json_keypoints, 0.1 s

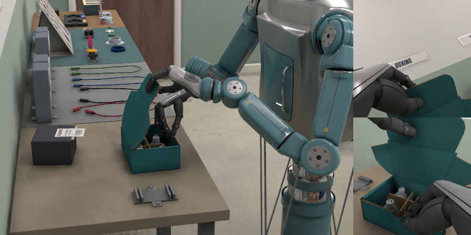R 464 -12 67, 9 54 -84, 100 -4 8, 0, tips 15 41 123, 20 53 125, 4 53 125. L 524 28 217, 71 -49 -50, -58 0 -82, 0, tips 19 -43 124, 25 -60 127, 3 -56 126. Base. Camera 880 1497 724, -26 -90 -36, -96 28 0
{"right": {"points": [453.4, -77.4, 167.6, 453.7, -11.8, 66.7, 473.6, -12.6, 68.2], "thumb": [15.0, 40.7, 123.4], "index": [19.6, 52.7, 125.1], "middle": [4.5, 53.1, 124.6]}, "left": {"points": [438.5, 87.2, 276.6, 518.1, 27.9, 208.4, 529.6, 27.9, 224.8], "thumb": [19.3, -43.0, 123.7], "index": [25.1, -59.7, 126.5], "middle": [3.0, -55.6, 126.2]}, "base": [0.0, 0.0, 0.000]}

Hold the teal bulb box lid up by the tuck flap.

{"right": {"points": [453.6, -77.5, 166.9, 453.4, -11.8, 66.0, 473.3, -12.6, 67.4], "thumb": [17.2, 62.8, 113.4], "index": [19.6, 35.4, 117.0], "middle": [4.3, 46.9, 121.2]}, "left": {"points": [438.2, 86.7, 259.3, 514.4, 27.5, 187.0, 528.4, 27.5, 205.4], "thumb": [18.3, -39.0, 123.7], "index": [25.5, -59.4, 126.4], "middle": [3.0, -56.6, 125.2]}, "base": [0.2, 0.0, 0.000]}
